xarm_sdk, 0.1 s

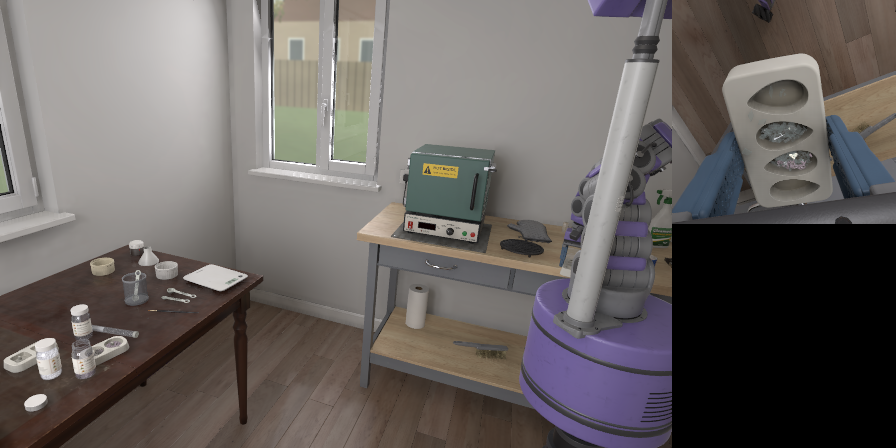R 389 -294 241, 0 1 -100, 78 62 0, 67. Base. Camera -658 933 820, 90 -30 -32, -30 -95 4
arm.set_servo_cartesian([389.2, -293.8, 241.0, 179.8, -0.4, 128.7])
arm.set_gripper_position(603)
base.move(0.0, 0.0, 0.0)

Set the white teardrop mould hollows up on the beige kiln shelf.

arm.set_servo_cartesian([389.8, -295.1, 240.9, 179.7, -0.5, 128.7])
arm.set_gripper_position(516)
base.move(28.5, -42.6, 0.0)
